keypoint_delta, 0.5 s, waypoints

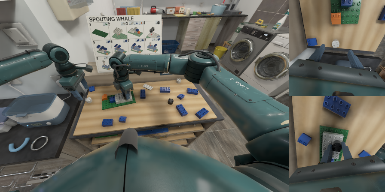R -105 405 369, 0 100 1, 62 0 -79, 30. L -325 369 357, 1 100 0, 1 0 -100, 73. Base. Head -7 48. Camera 463, 0 74 67, 100 0 0

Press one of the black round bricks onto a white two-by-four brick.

R500497501492500509507500490 L500500500 B500500500 E500500
